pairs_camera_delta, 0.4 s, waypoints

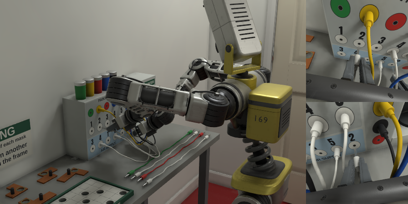R -89 145 1838, -68 41 60, 54 -26 80, 12. L -175 110 1688, -69 41 60, 54 -26 80, 13. Base. Camera 756, 0 -95 -31

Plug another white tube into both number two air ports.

R: position x=-1 y=+1 z=+1 rotation rx=+0.0 ry=+0.1 rz=+0.0 grip=-12 | L: position x=-1 y=+0 z=+0 grip=-12 | base forward=+0 left=+0 turn_left=+0.0
